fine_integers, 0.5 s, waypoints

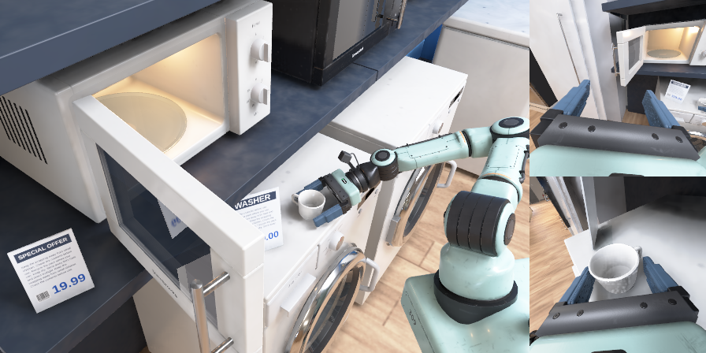R 236 -431 875, 91 25 -34, 26 -96 0, 86. L 186 226 1295, 89 -43 -13, -45 -85 -27, 94. Camera 480 364 1692, -12 -75 -65, -99 15 1
23595,-43150,87540,-24344,-3280,-17088,8615,18573,22593,129509,21286,-8090,19977,9400

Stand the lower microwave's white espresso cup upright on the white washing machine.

21700,-43583,88208,-24568,-3315,-16802,8613,18573,22592,129542,21283,-8091,19983,9400
